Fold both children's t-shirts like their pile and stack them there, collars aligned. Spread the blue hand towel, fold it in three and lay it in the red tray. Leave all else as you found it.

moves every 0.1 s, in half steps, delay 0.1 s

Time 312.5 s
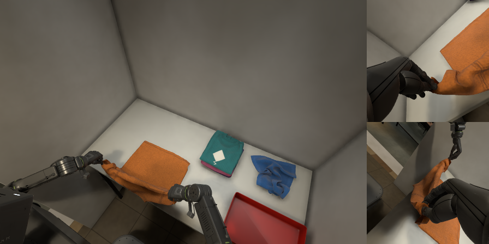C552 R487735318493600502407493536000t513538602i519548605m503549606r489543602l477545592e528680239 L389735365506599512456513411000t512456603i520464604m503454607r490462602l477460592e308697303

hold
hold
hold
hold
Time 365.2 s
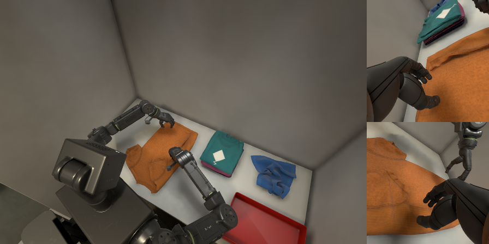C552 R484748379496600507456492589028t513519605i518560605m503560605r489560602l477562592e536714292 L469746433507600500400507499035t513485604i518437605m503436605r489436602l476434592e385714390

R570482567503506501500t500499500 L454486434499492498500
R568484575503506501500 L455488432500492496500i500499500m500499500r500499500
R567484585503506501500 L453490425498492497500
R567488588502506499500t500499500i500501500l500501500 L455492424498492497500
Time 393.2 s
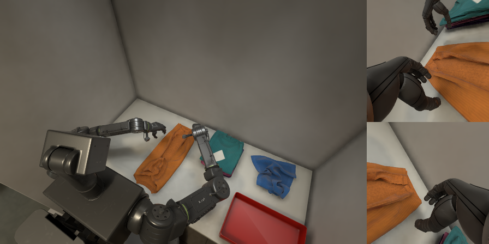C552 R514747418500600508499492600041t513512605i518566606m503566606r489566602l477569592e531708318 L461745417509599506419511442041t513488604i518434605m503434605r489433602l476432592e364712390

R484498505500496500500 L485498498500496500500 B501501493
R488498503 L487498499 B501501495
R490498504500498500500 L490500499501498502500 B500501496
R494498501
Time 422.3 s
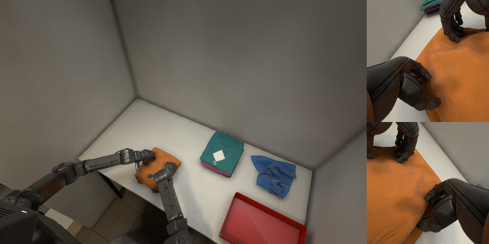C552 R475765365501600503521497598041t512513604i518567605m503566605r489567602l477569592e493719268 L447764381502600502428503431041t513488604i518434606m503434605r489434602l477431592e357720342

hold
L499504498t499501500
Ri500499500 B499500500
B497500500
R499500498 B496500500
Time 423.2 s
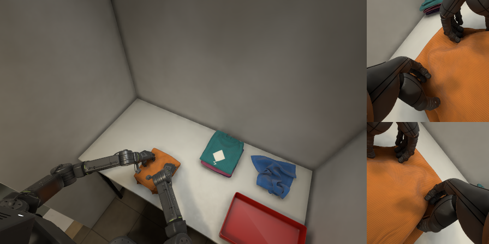C552 R474765363501600503521497598041t512513604i518567605m503567605r489567602l477569592e492719266 L446764379503600502428503431041t512487604i518433606m503433605r489433602l477431592e356720340

Lt501502501i500501499m501501500 B491500500
B490500500
Ri500499500 B490500500
Li500501500 B490499500
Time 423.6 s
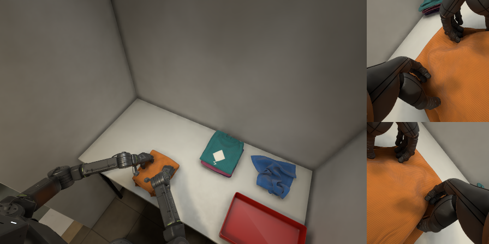C552 R472765359501600503521497598041t512513604i517567606m503567605r489567602l477569592e490719263 L444764376503600502428503431041t512487605i518433605m504433605r489433602l477431592e354720337

Ri500499499 B489499500
Li500502501 B489500500
Ri500499499 Lt501503500m499501500 B489500500
B490500500
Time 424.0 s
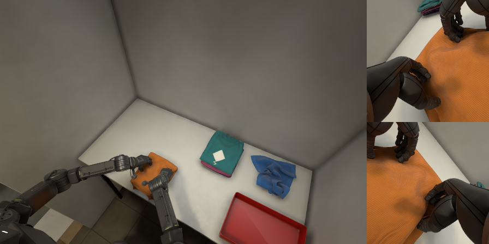C552 R470765355501600503521497598041t512513604i517566605m503567605r489567602l477569592e488719259 L442764371502600502428503431041t512487605i518433605m504433605r489433602l477431592e352720333

Lt501503499 B490499500
Ri501499500 B491500500
B491500500
B492500500
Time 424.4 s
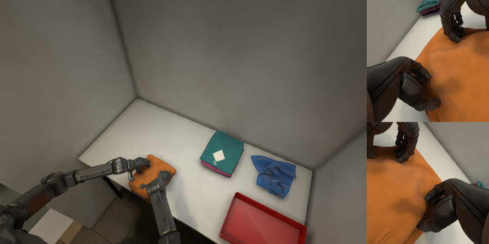C552 R468765352501600503521497598041t512513604i518566605m503567605r489567602l477569592e486719256 L440764368503600502428503431042t513488604i518434606m503434605r489433602l477431592e350720330

B493499500
B495499500
Lt501501501m501500500 B496500500
Ri500500501 B497500500
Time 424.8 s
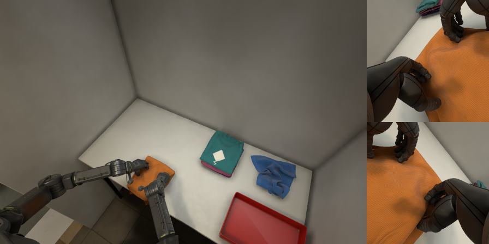C552 R466765349501600503521497598041t512513604i518566605m503567605r489567602l477569592e484719253 L439764365503600502428503431042t513489604i518434606m503434605r489433602l477431592e348720327

hold
Ri499499501 Lt500501500 B497500500
Lt500501500i500501499 B488500500
Lm499500500 B476499500
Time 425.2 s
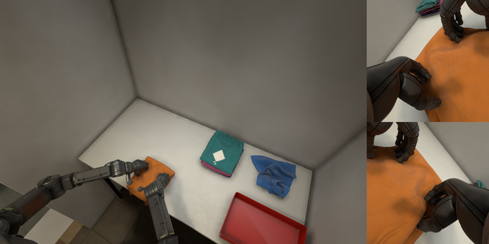C552 R466765349501600503521497598041t512513604i518566606m503567605r489567602l477569592e484719252 L438764365503600502428503431042t513488605i518434606m504434605r489433602l477431592e348720326

Ri500499499 Lr501500500 B469499501
Rm501499500 B473499501
hold
hold
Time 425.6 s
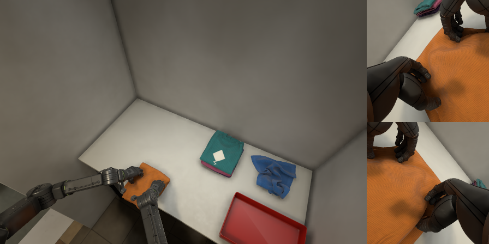C552 R459764337501600503521496598041t512513604i517566605m504566605r489567602l477569592e478719242 L431764353503600503428504430042t513488605i518434605m503434605r490433602l477431592e342720316

Li501501501
Ri500501500m499500500
Lt500499500
Rt501499500m499502501 Lt500498500i500498500r499499500
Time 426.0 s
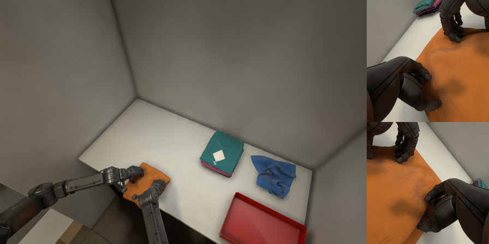C552 R460765339501600503521497598040t512513604i517565605m504565605r489567602l477569592e478719243 L433764355502600502428503430042t513490605i518436605m503435605r490434602l477431592e342720316

Lm501498500
Lt500499500i500499500
hold
Ri501501501 Li499499501m500500501
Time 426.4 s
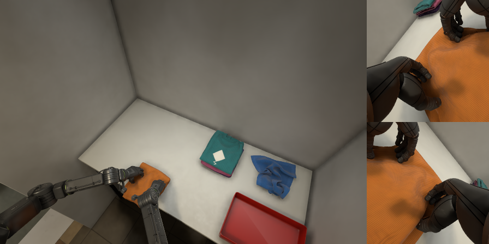C552 R460765339501600503521497598042t513512604i517566605m503567605r489567602l477569592e478719242 L432764355503600502428503430042t513488605i518434605m504433605r489433602l477431592e342720316

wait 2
L500500500i500499500
R500500500
Ri500500499 Lt499499500
Rm500500499 L499500498
Li500499499
hold
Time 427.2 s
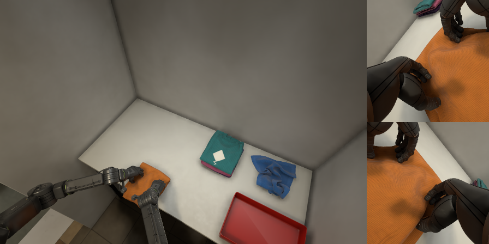C552 R460765339501600503521497598042t513512604i518567605m503567605r489567602l477569592e478719242 L432764355502600502428503431041t512488604i518434606m504433606r489433602l477431592e342720316

hold
Rm500500501 Li500499500
Lm500500499
Ri500500501
Lt501500500
Li500499501
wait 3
R497482499502504499500i500500499m500501500 L496484498502496499500i500498500m499500501
R493466500504508500500t500498500i500502499m500503500r500502500l500502500 L493466497503492498500t500502500i500496500m499498501r500498500l500498500
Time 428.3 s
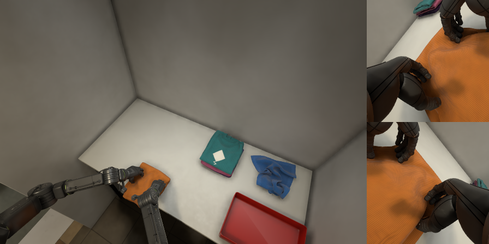C552 R460765339501600503521497598042t513512604i518566606m503566605r489567602l477569592e478719242 L432764355502600502428503430042t513488604i518434606m504433605r489433602l477431592e342720316

R491448496511510498500i500503499 L489450493507492493500t500503500
R488444489517508497500t500498500i500503500r500502500l500502500 L485444483513494490500m500498500r500498500l500498500
R483446473525504494500t500496500i500504500m500503500r500504500l500504500 L478446469518496484500t500504500i500498500m501496500r500496500l500496500
R476454458532502492500t500497500i500502500m500502500r500503500l500502500 L474452458524498478500m501497500r500497500l500497500
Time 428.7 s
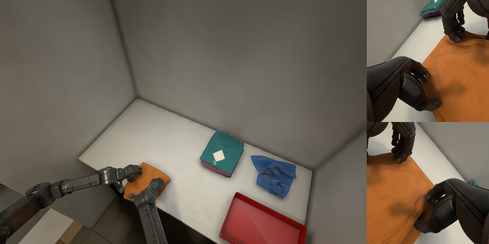C552 R459759339502600506525493597045t513511604i518568605m503569605r489569602l476571592e479719241 L431759355505600505431506428046t513490604i518430606m503432606r489431602l477429592e339720316

R471462445539500490500t500494500i500505500m500505500r500506500l501503500 L469462446528500473500t500506500i500495500m500495500r500495500l500496499
R467468436542500488500t500498500i500502500m500502500r501502500 L465468440531500471500t500503500i500498500m500498500r500498500l500498500
R466478434542500488500t500494500i500506500m500506500r501506500l500506498e501536419 L464478435532500468500t500506500i500494500m500494500r500494500l500495498
R466486434542500488500t500498500i500502500m500502500r500502500l500502499e494536419 L464486435532500468500t500503500i500498500m500497500r500497500l500498499
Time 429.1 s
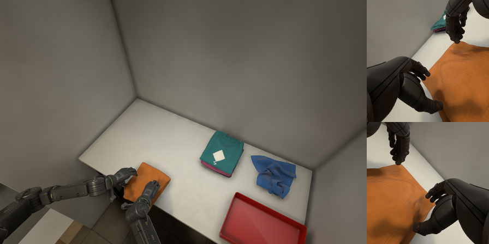C552 R456751333507597525525474593054t513506604i518573605m503573605r489574602l477575592e481724230 L427751348517597519434526430055t513495605i518427606m503427606r489427602l477425591e328723311

R465498437542500488500t500493500i500507500m500507500r500506500l500505498e486536417 L465496437533500470500t500507500i500493500m500493500r501493500l500495498
R466508439540500489500t500498500i500502500m500502500r500502500l500502499 L467506440531500471500t500503500i500497500m500497500r501497500l500497499
R466516439540500489500t500493500i500506500m500507500r500506500l500506497 L466514439530500472500t500507500i500493500m500493500r500493500l500494498e446528418
R468522437539500490500t500497500i500502500m500502500r500503500l500503499 L466522439530500472500t500503500i500497500m500496500r500496500l500497499
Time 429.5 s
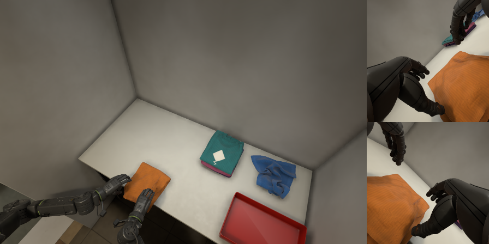C552 R449749322514585551522447582066t512500605i518579605m503579605r490579602l477579590e479730216 L421748337536585539442553438068t513501605i518420606m503420606r490420602l477419589e316728299

R468528442539500490500t500493499i500506500m500507500r500507500l500506497 L468528442530500472500t500506499i500495499m500493499r500494500l500496498
R472534447539500490500t500497500i500503500m500503500r500503500l499503499 L472532447530500472500
R476538458540498489500t500493499i500506499m500508500r500507499l499506497 L476538458531500474500t500506498i500494498m500494499r500494499l500495497
R484542470539498487500t500499500i500502500m500502500r500502500l500502499 L484544470531500474500t500502500i500498500m500499500r500499500l500499499e498522426
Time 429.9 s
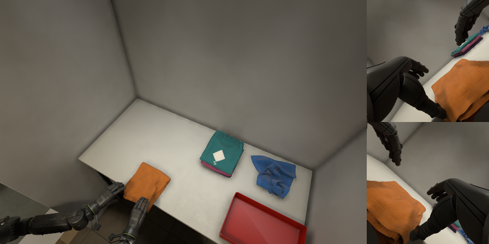C552 R445752312519570569519429567078t512494604i518585605m503585606r490585603l477584588e473736202 L416751329549570552453572448080t512507604i518414605m503414605r490413603l477415587e309733283

R489548486538498488500t500495498i500506498m500506498r500506498l500504497 L492552484529500475500t500506498i500494498m500495499r500494498l500497498e513518461
R493554497538500488500t500499500i500501500m500501500r500501500l500501500 L502556492529502475500t500501500i499500500m500499501r500499500l499498499e526514496
R498564508539500490500t500494497i500505497m500506498r500506498l500505496 L508562502529502475500t500505497i500495497m500494498r500494497l499492495
R500568514539498490500t500496498i500504498m500503499r500503499l500504497 L514566508528502473500t500502499i500498499m500498499r500498499l500498499
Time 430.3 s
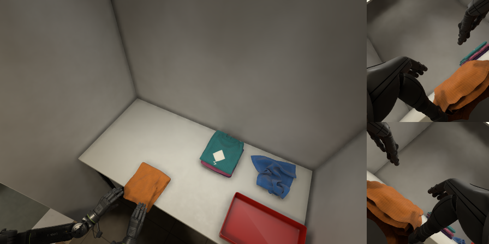C552 R443759310523551583514414550080t512490603i518589604m503590605r489590601l477588586e467739198 L414759326558551563465586462080t512512603i518409604m503409605r490409601l477414587e310736274

R502560518532498492500t500493496i500508495m500507496r500507496l500506495 L516560511526502477500t500506497i500493496m500494496r500494496l500496497
R503548517526498493500i500507496l500505497 L514548510519502481500i500495497l500496497
R503528512t500496498i500507496 L509528506513502490500l500495496
L504514502
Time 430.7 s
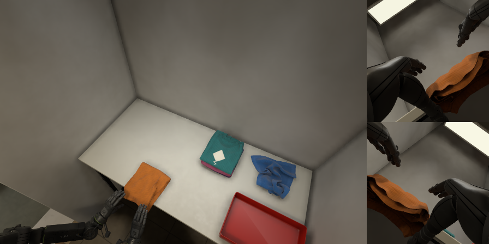C552 R443770313525532591509405531080t512483600i518593603m503596602r489597598l476594581e462741208 L417769328564532570478595476080t512517600i518404601m503404602r490403598l477409584e320740278

Ri500504497 L502502499502500499500
R499500498500500500500i500503497 L499500498t500500499l499497498
L499500498
hold
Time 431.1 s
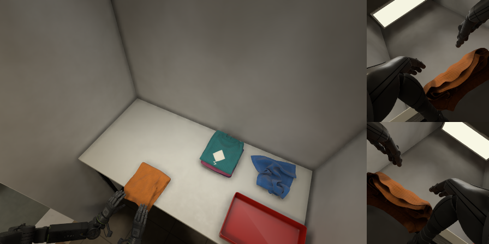C552 R443771314525529592508404528080t512482599i518594602m503598601r489598597l476595580e461741210 L418771328565529570480596479080t512518599i518403600m503403601r489402597l477407582e323740279

hold
R501498497
L500500500l500501500
R502506503 L503506505
R506512513 L507512512
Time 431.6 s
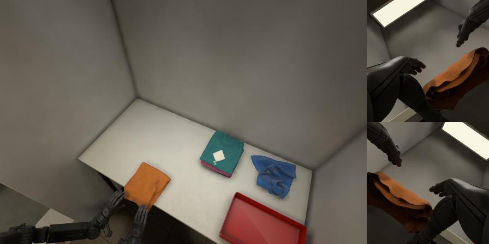C552 R443771314525529592508404528080t512481599i518594602m503598601r489598597l476595580e461741210 L417771328565529570480596479080t513518599i518403600m503403601r489402597l476405580e323740279

R510518524 L513518520
R516520533 L519518531l500500501
R522516543 L525514541
R526508550t500501501i500503498m500499501r500499501l500499501 L529508550i500501500r500501501
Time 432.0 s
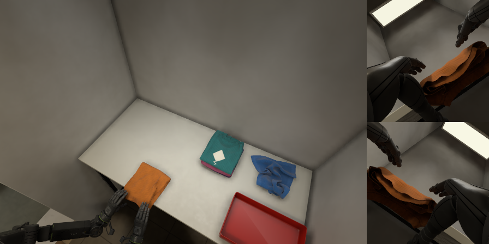C552 R445774317525529592508404528080t512481599i518594602m503598601r489598597l476595580e459741215 L419774331565529570480596479080t513518599i518403600m503403601r489402597l476405580e327741281

R528504553i500503498 L530504552
R529500550t500502501i500501499m500498501r500498502l500498502 L526500550t500498501i500502501m500502501r500501501l500502501
R522494538i500501499r500498501 L521494537t500496502m500501500r500502501
R514488522t500505502i500497501m500497501r500497502l500495504 L512488523t500499501i500500501m500502501l500504503
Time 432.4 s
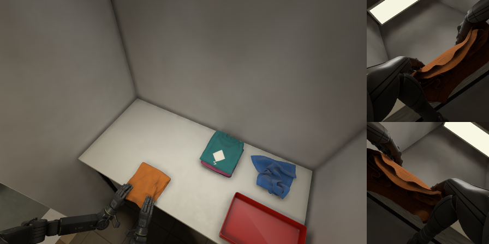C552 R450775326525529592508404528080t512482600i517594602m503597602r489597599l476594581e458740224 L425775340565529570480596479080t512518599i518404600m503403601r490403598l476406581e334740286

R507476507t500505502i500495502m500499500r500492503l500494504 L505478511t500497502i500503502m500504503r500504503l500504503
R503468498t500513504i500492503m500497501r500492503l500494504 L498470501t500497502i500505503l500505503
R498470489t501520504i500489503m500495501r500493502 L493470493i500507503m500505503r500504503l500504503
R495478484t501521503i500489502m500494501l500498501 L490476485t500493503i500506503m500506502r500506502
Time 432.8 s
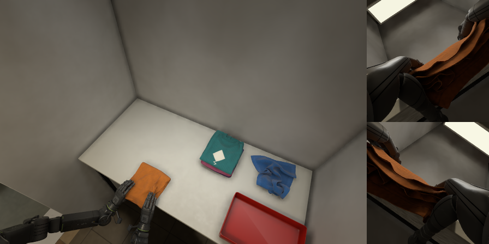C552 R452772329525529592508404528080t512489602i517586605m503594602r489590602l476588586e459739224 L426772344565529570480596479080t512515601i518407602m503407604r490406601l476411585e335740287

R490484480t500515501m500495501r500498500l500498501 L488484481t500495502m500506501r500507501
R489488479t500510501i500494501m500493502r500498500l500498501 L487488480t500493502i500505501m500507500r500508500l501504502
R492490479t500512501i500490498m500490502r500493500l500494503 L488490481t500491501i500507501r500504500
R493492481t501513500i500489498m500489502r500489500l500491504 L489490483t500492500i500507500m500507500r500504500l500504502
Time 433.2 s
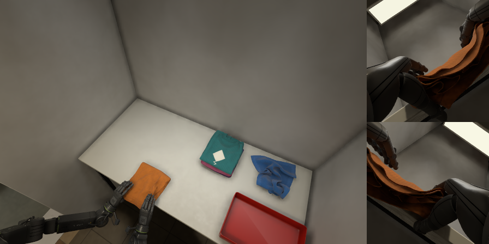C552 R451769327525530592508404529060t513509605i517575607m503588604r490586602l476585587e461739220 L425769341565529570480596478080t512509604i517412605m503413605r490413602l476413586e330740286

R494492483 L490492485t500495500i500505500r500505500l500504502e487502487
R493492485t500510497i500494498m500492499r500492500l501493502 L492492484t500495500i500504500m500507500r500507500
R493494485t501516494i500485497m500483498r500490500l501490501 L492494486t500494500i500505500m500505500l500504502
R494494487t500510496i500488498m500486499r500489500l500491501 L493494488i500507500m500507500r500506500l500508502
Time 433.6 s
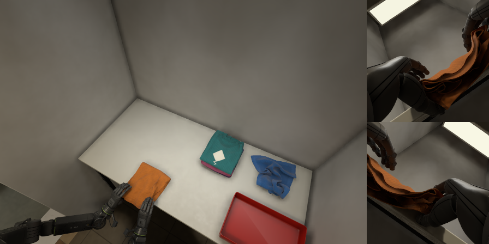C552 R449768324525529592508404528035t514521605i517563605m503575606r490574602l477576591e462739217 L423768339565529570480596479066t512500604i517422605m503421605r490421602l477419589e327740284

R494494487t500501499i500496500m500493500r500493500l499496500 L493494488t500495500i500505500l500510502
R495494489t499490502i500506501l500497500 L494494490t500495500i500506500m500507500r500507500
R495494489t499485503i500511502m500502501l500499500 L494494490t500495500i500505500l500505500
R496494490t499489502i500507501m500500501r500498500l500498500 L495494492t500495500i500505500m500505500r500505500l500505500
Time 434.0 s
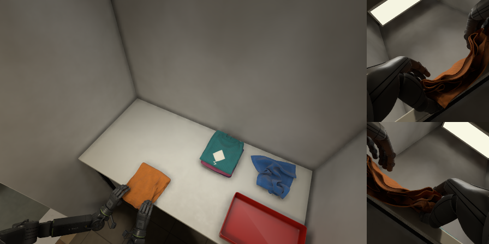C552 R448767322525529592508404528019t514527603i517555604m503563605r490564602l477567592e463740215 L421767337565529570480596479052t512493604i517429605m503429605r490428602l477429592e326740283

R495494492 L495494492t500495500i500505500m500505500r500505500l500505500
R496494493r500499500 Lt500496500i500505500m500505500r500505500
Rl500499500 Lt500496500r500504500
Lt500498500m500501500r500505500l500503500
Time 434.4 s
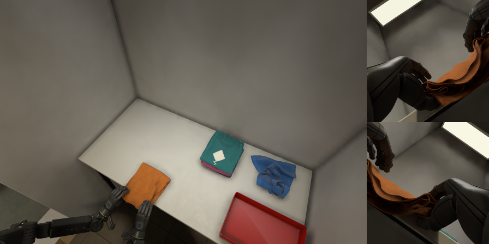C552 R448766320525529592508404528034t513516604i517562605m503563606r490563602l477565592e463740214 L421766335565529570480596479039t512488604i517435605m503435605r490434602l477435592e324739283

Lt501491499i500505499m500502499r500506500l500505500
Lt500499500i500501500m500501500r500501500l500501500
Lt500493499i500504500m500503500r500504500l500504500
Lt500502500i500498500m500500501r500497500l500497500
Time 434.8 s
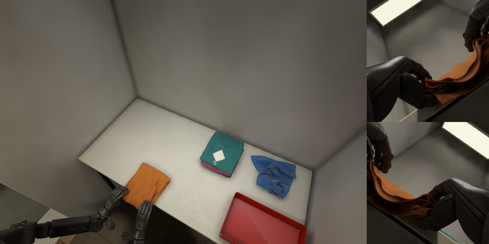C552 R448766320525529592508404528034t513516605i517562605m503563606r490563602l477565592e463740214 L421766335565529570480596479030t513482604i517439605m503438605r490440602l477439592e324739283

hold
hold
Lm500499500
hold
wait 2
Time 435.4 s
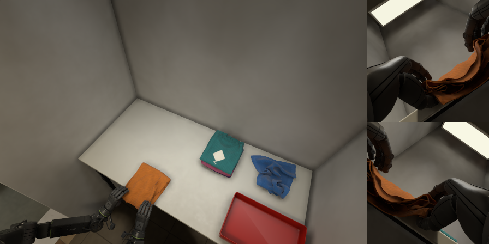C552 R448766320525529592508404528034t513516605i517562605m503563606r490563602l477565592e463740214 L421766335565529570480596479033t513484604i517438605m503437606r490437602l477436592e324739283

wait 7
Rt500502500i500498500m500497500r500497500l500498500 Lt500499501i500501501m500503500r500503500l500502500
Rt500504500m500498500r500494500l500494500 Lt500498500i501500500m500501499r500506500l500505500
Rt501511498i500495499m500497499r500494500l500494500 Lt500491499i500504499m500503499l500505500
Rt500501500i500499500r500498500l500498500 Lt500499500i500501500m500501500r500501500l500501500
Rt500506499i500496499m500497499r500496500l500496500 Lt500493499i500504500m500502500r500503500l500503500
Rt500509498i500494499m500496499 Lt501487497i500508499m500504499
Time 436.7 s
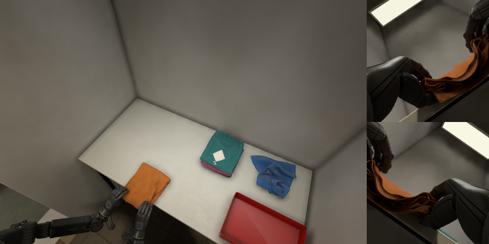C552 R448766320525529592508404528024t513523604i517558605m503560605r490557602l477559592e463740214 L421766335565529570480596479026t513479604i518440605m503440605r490442602l476440592e324739283

Rt501511497m500496499 Lt501483495i500510498m500505499r500504500l501504500
Rt502516495i500491498m500494499r500497500l500497500 Lt502484495i500510498m500507499r500503500l501504500
Rt501513495i500492498m500494499l500497500 L499500498t501489496i500508498m500506499r500504500l500504500
Rt501511496i500493498r500497500l500497500 Lt501491497i499508498m500505499r500504500l500503500
